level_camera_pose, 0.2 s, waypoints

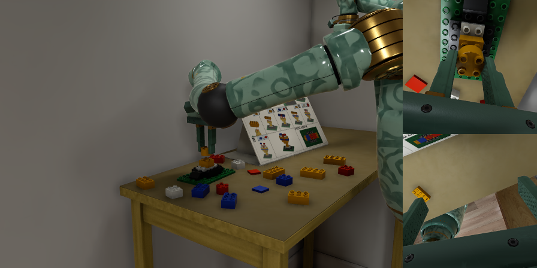R 535 0 1380, 0 100 0, 81 0 58, 110. L 10 249 1039, 0 100 0, -72 0 70, 30. Base. Camera 1134, 0 19 98, 100 2 0
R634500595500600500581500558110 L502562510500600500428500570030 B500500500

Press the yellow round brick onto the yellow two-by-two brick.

L503564510501600499428501570000
